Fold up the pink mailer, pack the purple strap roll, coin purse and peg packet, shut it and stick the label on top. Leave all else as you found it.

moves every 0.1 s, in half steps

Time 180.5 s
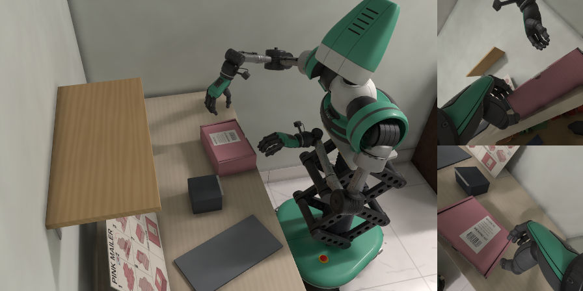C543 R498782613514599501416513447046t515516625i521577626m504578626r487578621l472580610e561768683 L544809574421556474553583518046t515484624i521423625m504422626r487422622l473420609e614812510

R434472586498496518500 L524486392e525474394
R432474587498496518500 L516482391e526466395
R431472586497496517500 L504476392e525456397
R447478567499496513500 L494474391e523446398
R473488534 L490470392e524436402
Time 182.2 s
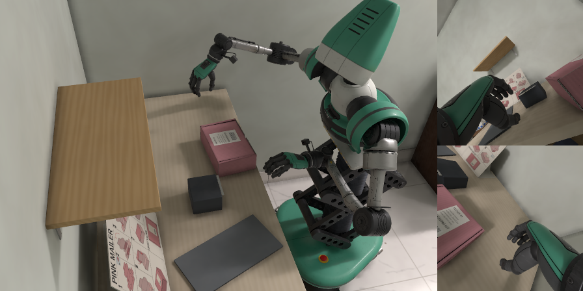C543 R482776633500600500417500444047t515516625i521577626m504578626r487578621l472581609e565763688 L546801538421556473553583518047t515484624i521423625m504422626r487422622l473420609e623795474

hold
hold
hold
hold
L500498500
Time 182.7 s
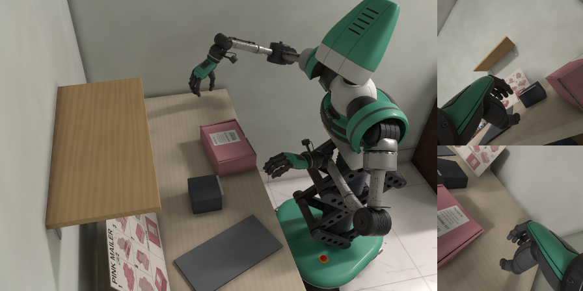C543 R482776632500600500417500444047t515516625i521577626m504578626r487578621l472581609e565763688 L546801538421556473553583518047t515484624i521423625m504422626r487422622l473420609e623795474

hold
hold
hold
hold
hold
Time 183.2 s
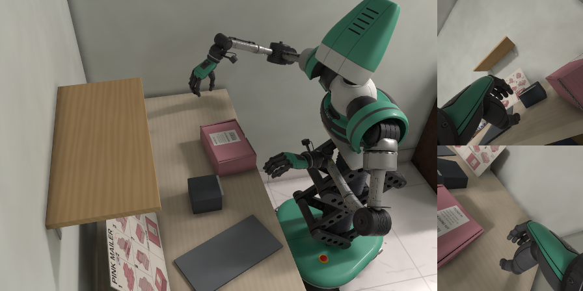C543 R482776632500600500417500444047t515516625i521577626m504578626r487578621l472581609e565763688 L546801538422556473553583518047t515484624i521423625m504422626r487422622l473420609e623795474

done
